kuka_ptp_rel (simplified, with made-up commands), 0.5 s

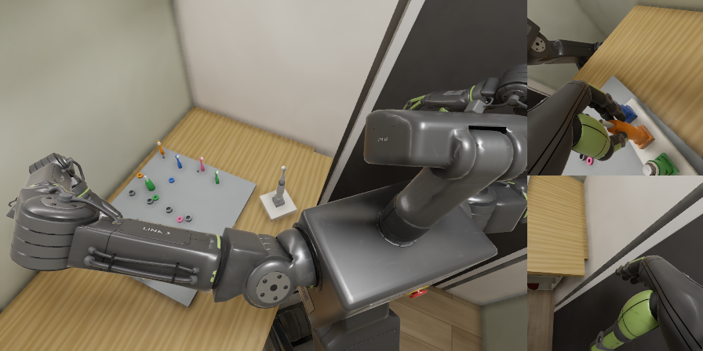R joints 68 105 -27 136 -70 78 -157, 285 -318 350, 0 0 -100, 96 29 0, 96, tips 15 -12 123, 21 106 124, 4 106 125, -13 107 122, -28 104 102. L joints -39 119 -1 71 -42 97 11, 299 557 156, 0 0 -100, 84 54 0, 13, tips 15 -32 124, 24 -59 125, 5 -62 125, -10 -41 57, -22 -41 52. Torso joints 421. Base. Camera -83 285 848, 54 -22 -81, -31 -95 5

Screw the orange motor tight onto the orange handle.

L: PTP_REL {A1 6.23, A2 3.65, A3 -2.36, A4 17.24, A5 -22.61, A6 -6.54, A7 -23.94}
L: GRIP(0.4)
L: SET_index({index_x -0.7, index_y 1.0, index_z -1.0})
L: SET_little({little_x -0.6, little_y -1.7, little_z -1.5})
